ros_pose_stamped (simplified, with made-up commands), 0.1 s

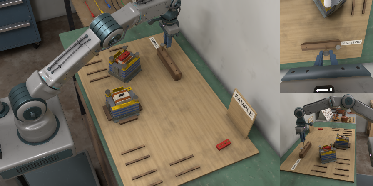R 712 183 144, 1 1 -100, 1 100 1, 21. Base. Camera 143 -849 1138, 25 61 -76, 92 -39 -1
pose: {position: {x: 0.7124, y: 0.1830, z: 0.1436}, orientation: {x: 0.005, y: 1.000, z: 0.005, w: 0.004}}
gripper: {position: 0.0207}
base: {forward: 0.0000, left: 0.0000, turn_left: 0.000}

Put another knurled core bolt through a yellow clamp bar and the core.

pose: {position: {x: 0.6972, y: 0.1735, z: 0.1834}, orientation: {x: -0.079, y: 0.997, z: 0.005, w: 0.003}}
gripper: {position: 0.0108}
